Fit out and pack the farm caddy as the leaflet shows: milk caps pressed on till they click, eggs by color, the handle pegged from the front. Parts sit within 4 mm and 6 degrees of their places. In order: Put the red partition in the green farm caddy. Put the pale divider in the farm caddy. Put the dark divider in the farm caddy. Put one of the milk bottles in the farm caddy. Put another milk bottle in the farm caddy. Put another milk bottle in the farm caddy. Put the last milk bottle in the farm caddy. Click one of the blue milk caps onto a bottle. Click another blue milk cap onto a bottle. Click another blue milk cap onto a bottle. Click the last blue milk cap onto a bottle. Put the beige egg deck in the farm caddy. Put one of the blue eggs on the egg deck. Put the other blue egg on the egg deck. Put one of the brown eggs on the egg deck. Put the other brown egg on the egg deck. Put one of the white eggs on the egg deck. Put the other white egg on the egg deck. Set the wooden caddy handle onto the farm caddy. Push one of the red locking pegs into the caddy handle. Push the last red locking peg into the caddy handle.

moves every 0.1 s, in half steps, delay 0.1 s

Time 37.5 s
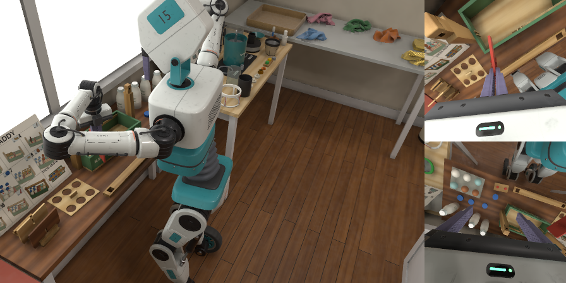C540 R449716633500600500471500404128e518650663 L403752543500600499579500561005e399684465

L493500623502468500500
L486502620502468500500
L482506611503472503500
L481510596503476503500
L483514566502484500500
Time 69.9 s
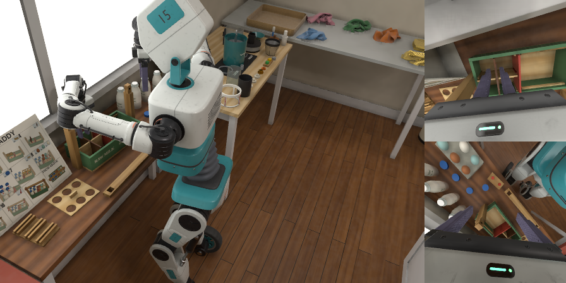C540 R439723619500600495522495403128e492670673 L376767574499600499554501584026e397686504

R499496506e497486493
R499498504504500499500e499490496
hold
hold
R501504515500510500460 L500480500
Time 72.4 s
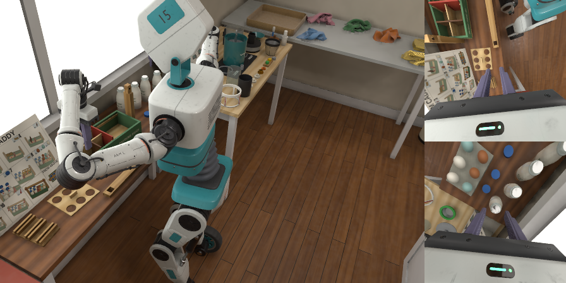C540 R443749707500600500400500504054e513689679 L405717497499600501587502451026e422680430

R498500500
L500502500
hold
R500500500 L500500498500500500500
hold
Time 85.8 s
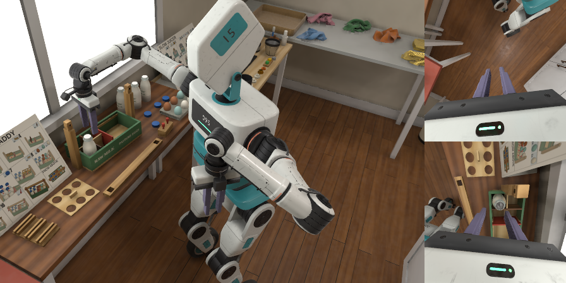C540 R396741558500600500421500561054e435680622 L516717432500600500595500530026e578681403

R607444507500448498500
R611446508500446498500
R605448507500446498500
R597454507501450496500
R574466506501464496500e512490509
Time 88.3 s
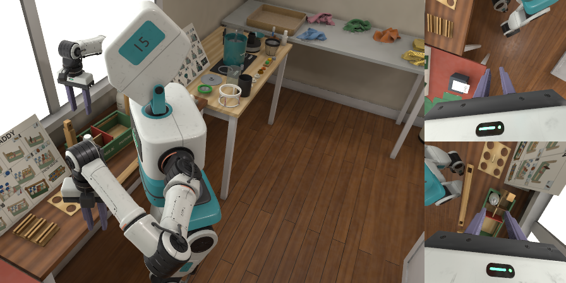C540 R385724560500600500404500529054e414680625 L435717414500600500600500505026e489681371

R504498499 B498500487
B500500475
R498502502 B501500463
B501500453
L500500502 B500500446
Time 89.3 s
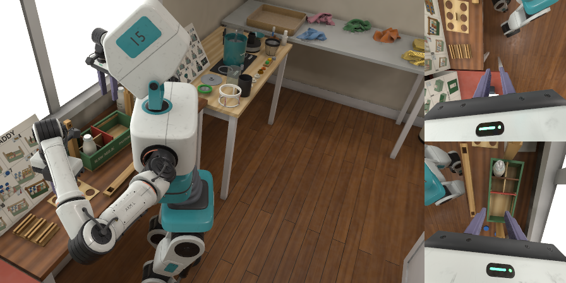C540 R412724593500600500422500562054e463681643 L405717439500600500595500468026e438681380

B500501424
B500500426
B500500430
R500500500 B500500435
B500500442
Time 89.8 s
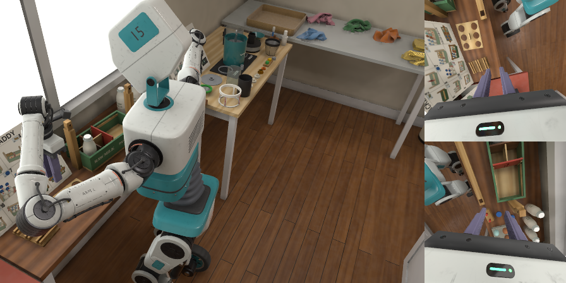C540 R439724610500600500442500581054e501681644 L389716464500600500582500443026e404681397

B500500450
B500500458
B500500468
R498500500 L500500498 B500500479
B500500490
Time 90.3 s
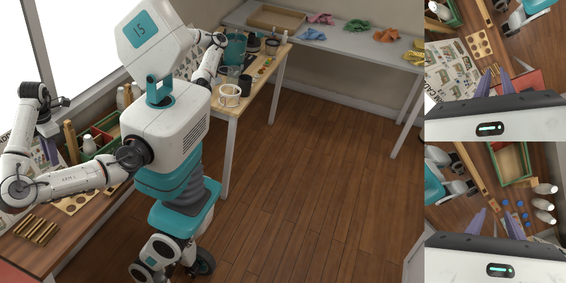C540 R454724616500600500455500589054e521680640 L383716478500600500573500432026e389681410

hold
R498500500
hold
hold
R495504515500508500500
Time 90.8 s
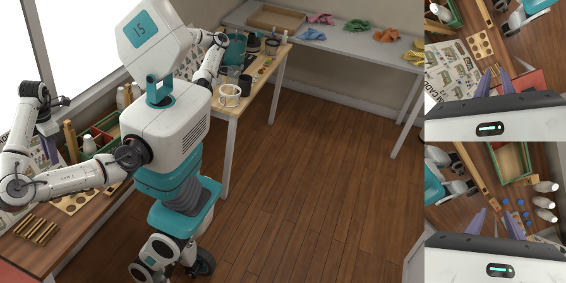C540 R454724616500600500455500589054e521680640 L383716478500600500573500432026e389681411

R488510536500518500500
R480520563500530500500
R471526586500542500500
R465530601500550500500
R464532609502552500500
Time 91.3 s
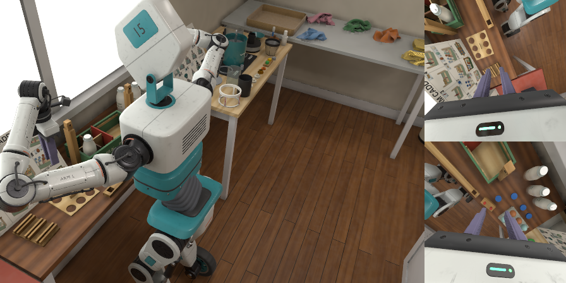C540 R448729635500600499486501599054e519682641 L383716479500600500573500432026e389681411

R463532613502554500500
R463532613502554500500e467486503
R463532611504554501500
R463530613504554501500
R463532613504554501500
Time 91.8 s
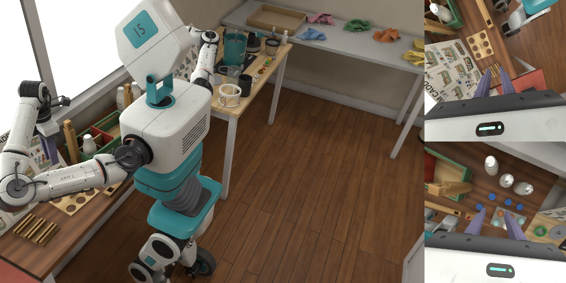C540 R437738665501600499537501593054e507679642 L383716478500600500573500432026e389681411

R461534610504554501500
R465534601504548501500
R471534586503542503500
R478530561503530503500
R486522534504516501500
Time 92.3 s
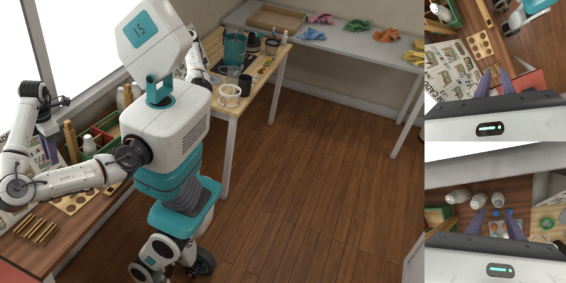C540 R430747689500600499570501571054e489681642 L383716479500600500573500432026e389681411

R491512514502506500500
hold
R500500502
R500498502502500500500
R500502500
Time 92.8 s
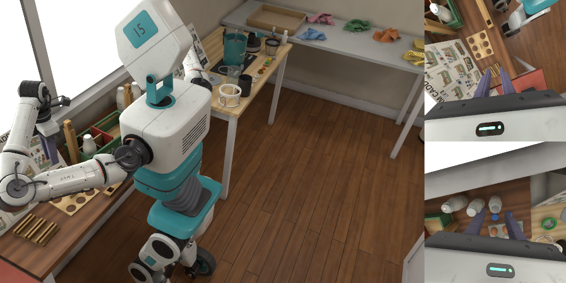C540 R429749692500600500573500568054e483683641 L383716479500600500573500432026e389681411

R500512500
R500524502
R500538502
R500546502
R500536502
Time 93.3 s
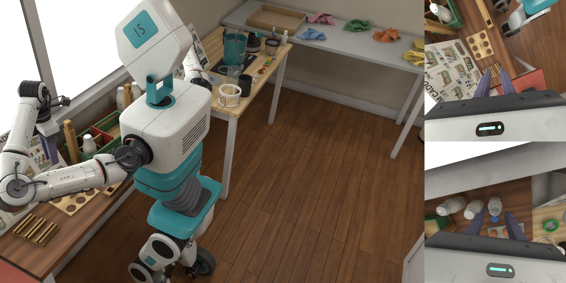C540 R428756692500600500573500568054e484685641 L383716479500600500573500432026e389681411

R500520500
hold
hold
hold
R500500500502500500460
R500500500502500500460
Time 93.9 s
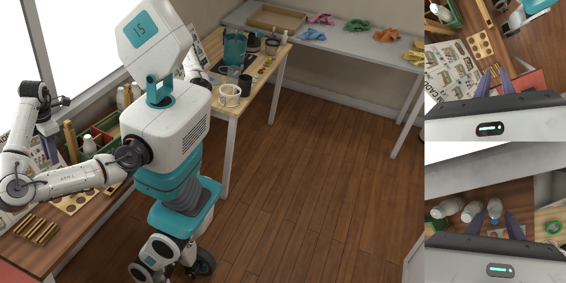C540 R428759692500600500573500568054e484687642 L383716479500600500573500432026e389681411

R500500500500500500460
R498500500498500502460
R500500500500500500490
R498500500500500500490
R500500500500500502490
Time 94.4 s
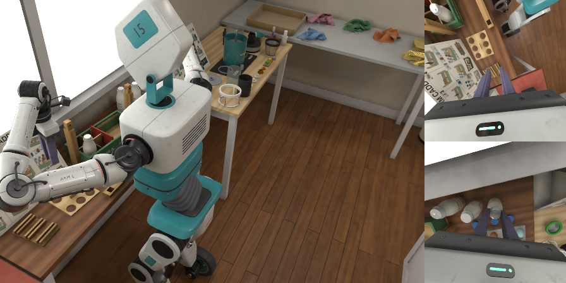C540 R428759692500600501573499568031e484687642 L383716479500600500573500432026e389681411

hold
hold
hold
hold
hold
R500482498
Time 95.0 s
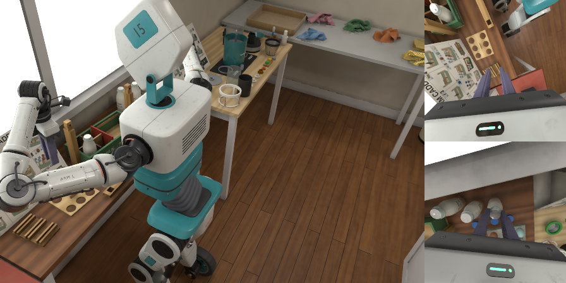C540 R428759692500600501573500568031e485687642 L383716479500600500573500432026e389681411

R503458495
R508424483502496500500e527462498
R516400467502494500500e542450497
R521394451500492502500e552454497
R528402439498488500500
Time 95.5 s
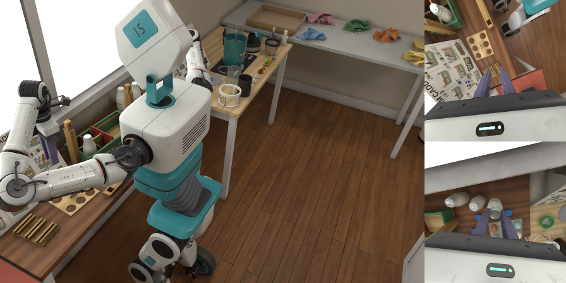C540 R432739685499600502570499571031e494677641 L383717479500600500573500432026e389681411

R532424421498482500500
R533448405500480500500
R531472388498478500500
R527490379498474500500
R518500373498472500500
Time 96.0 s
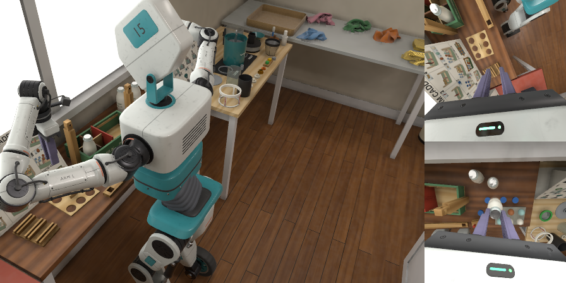C540 R439727662499600502557499582031e509676641 L383716479500600500573500432026e389681411

R508500371498470500500e523502497
R496500372496470499500e501486496
R486500372496470499500
R473500375498470500500
R459500378498468500500
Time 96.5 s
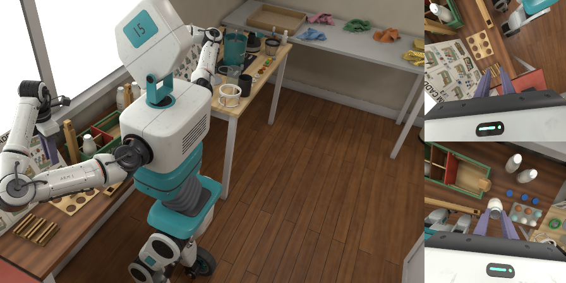C540 R438728624498600502529499596031e511674640 L383716479500600500573500432026e389681411

R448500382498468498500e420446484
R437500386498470500500e407444475
R426498391500472500500e396450469
R418498398500472500500e388460461
R411500404498472502500e388470452
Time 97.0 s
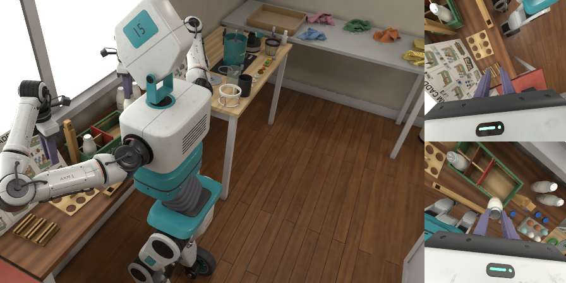C540 R421728594499600502501498600031e484660633 L383716479500600500573500432026e389681411

R405502409498474502500e389480445
R407504420498476502500e398492442
R415508432498478502500e411502447
R439512454498486502500e439508462
R463514473500492502500e464508478
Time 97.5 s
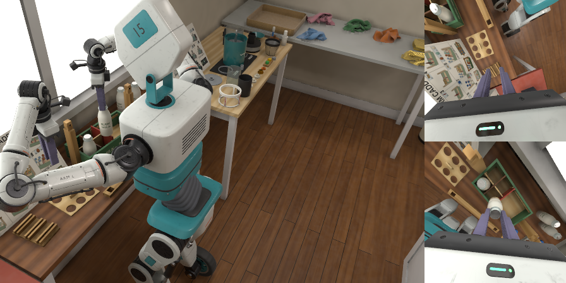C540 R398730575499600501480499598031e459658619 L383717478500600500573500432026e389681411

R482508488e484506490
Re497500497
hold
hold
R498504498
R497514497
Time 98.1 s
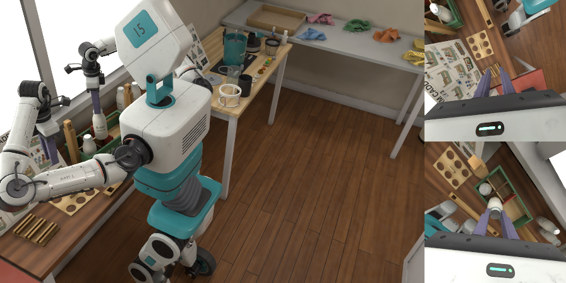C540 R396731573499600501479499598031e457659617 L383716479500600500573500432026e389681411

R498526498500500498500
R498536498
R498550500
R500560500
R502562500
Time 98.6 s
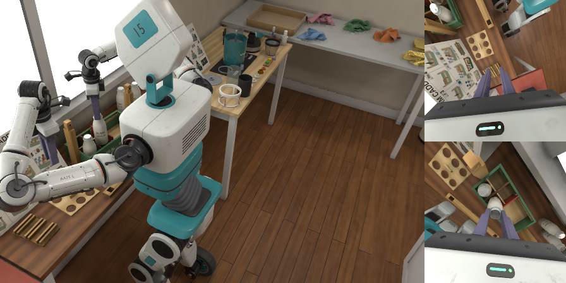C540 R396743573499600501479499598031e454664618 L383716479500600500573500432026e389681411

R502558498
R500544498
R500530500
R500520500
R500512500
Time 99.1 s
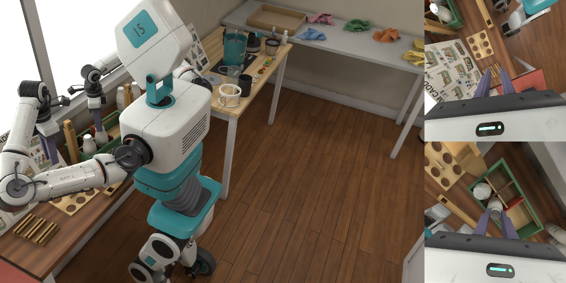C540 R396756573499600501479499598031e452670619 L383717479500600500573500432026e389681411

R500506500
hold
hold
hold
R502496500
R502492500e502492498
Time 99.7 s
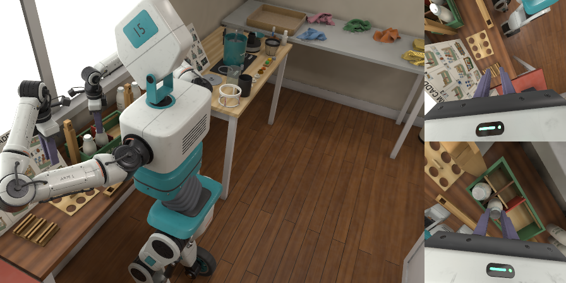C540 R396757573499600501479499598031e452670619 L383717479500600500573500432026e389681411

R502492502e504490499
R503494503
R504500501
R502506500
R500506500
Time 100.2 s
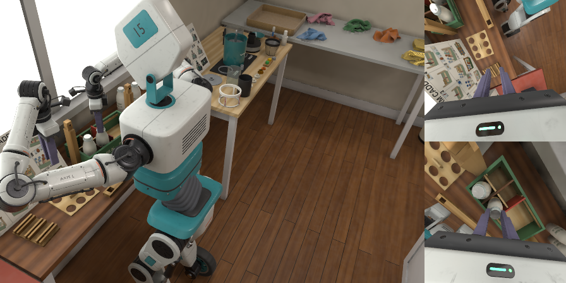C540 R396757573499600501479499598031e452669619 L383716479500600500573500432026e389681411

hold
hold
R500498500
hold
hold
hold
R500500500500500500523
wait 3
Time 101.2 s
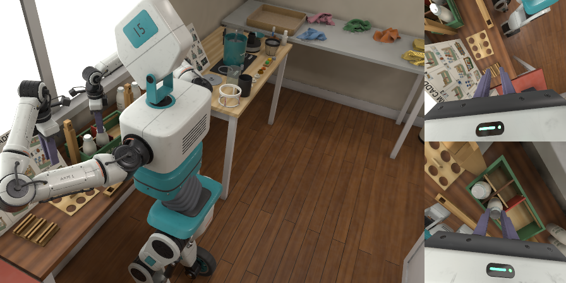C540 R396757573499600501479499598039e452669619 L383716479500600500573500432026e389681411

hold
hold
hold
R500488500
R500470502
R502448517500508500500
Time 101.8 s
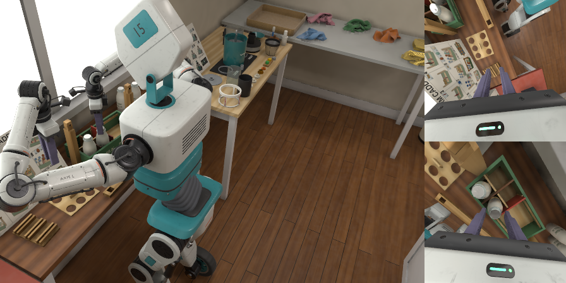C540 R396756573499600501479499598054e452669619 L383717479500600500573500432026e389681411

R507434534500518500500
R515432563498528500500
R520440586498538500500
R523446601500544500500
R524448606500546498500e562486526
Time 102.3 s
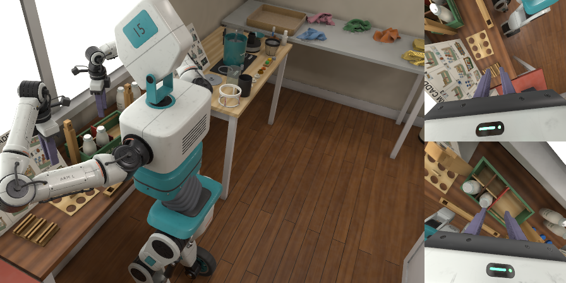C540 R400738589499600500504500600054e467663627 L383716479500600500573500432026e389681411

R523452608500548498500e555488520
R521454607500548498500e549494519
R523468610500548498500e543500518
R525486610502548498500
R523508610502548498500
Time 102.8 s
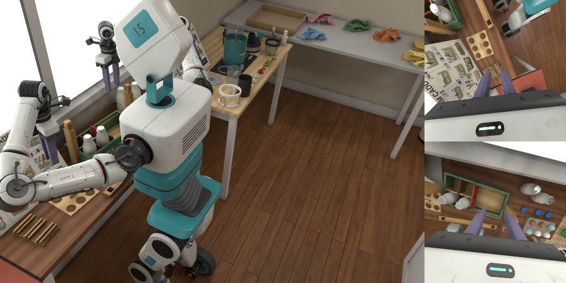C540 R406727620500600499549501587054e481662633 L383716479500600500573500432026e389681411

R523526610500548500500
R523542610500548500500
R523546610502548500500
R521548609502548500500
R522548605502548500500
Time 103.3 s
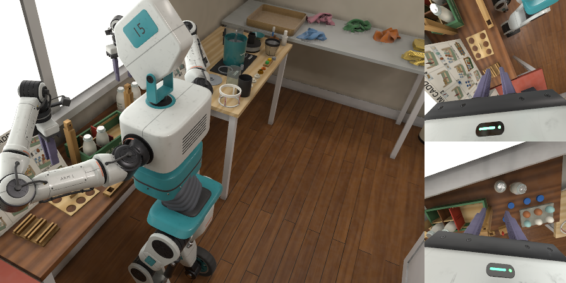C540 R412735647500600499580501560054e487669637 L383716479500600500573500432026e389681411

R521550599502544498500
R517548588502538500500
R511542562502526500500
R506530536502516500500
R501516515
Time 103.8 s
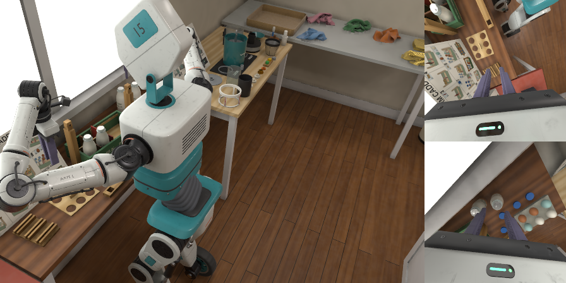C540 R418749673500600499597500524054e485678640 L383716479500600500573500432026e389681411

hold
R498500500500500500500
hold
hold
R500512498
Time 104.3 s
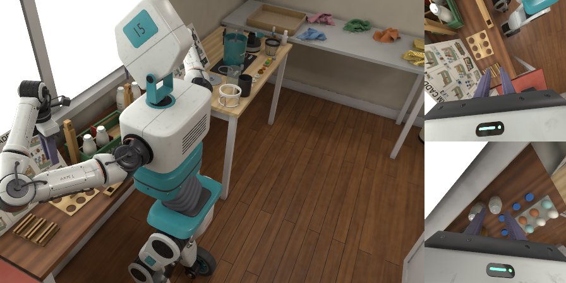C540 R418750674500600499598500522054e484678640 L383716479500600500573500432026e389681411

R502524498502500500500
R502536500
R500542500
R500534500
R500518500
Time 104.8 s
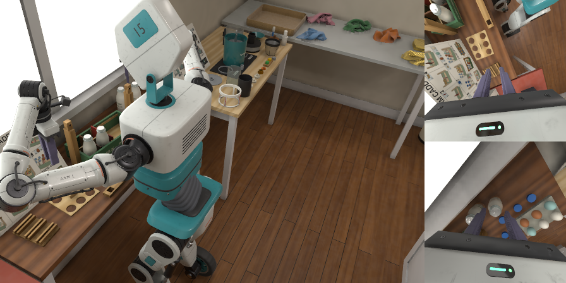C540 R418758674500600500598500522054e485681641 L383716479500600500573500432026e389681411

R500508500
hold
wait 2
R500500500500500500460
R500500500500500500460
R500500500500500500460
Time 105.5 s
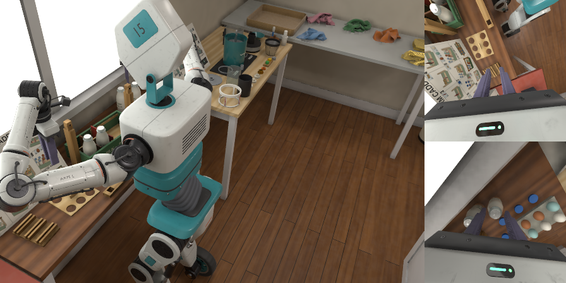C540 R418760674500600500598500522054e485682641 L383716479500600500573500432026e389681411

hold
R500500500500500500467
hold
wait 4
R500482500
R500458498500498500500
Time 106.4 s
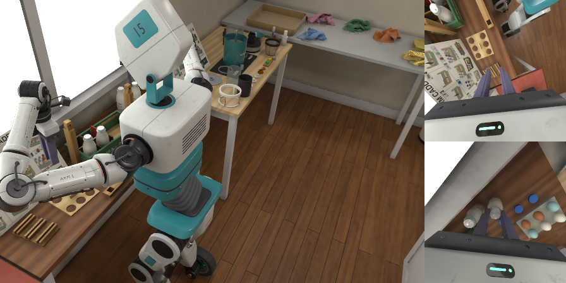C540 R418760674500600500598500522031e485682641 L383716479500600500573500432026e389681411

R497424495
R494396489500496500500
R491382484500492500500
R491380477502488502500
R487388468502484502500
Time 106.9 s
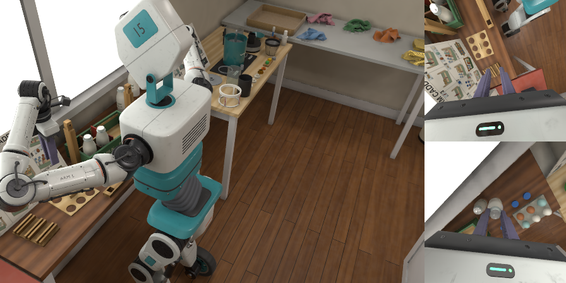C540 R416732670500600500596500528031e484672638 L383717479500600500573500432026e389681411

R481402455500478500500
R472434434500468500500
R461464416500458500500
R457488400500450500500e485480484
R453502391500448500500
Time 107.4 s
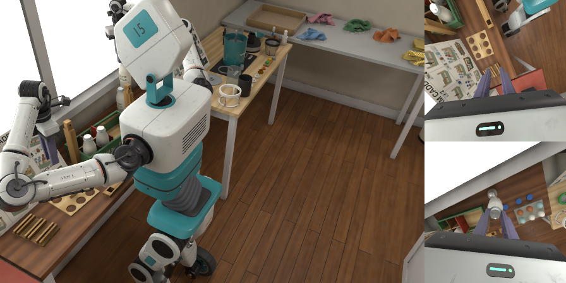C540 R408717651499600500581500559031e480664633 L383716479500600500573500432026e389681411

R451510387500446500500
R451514387498444500500
R453514389498446500500
R453514389500446500500
R451514389500444500500e446494465
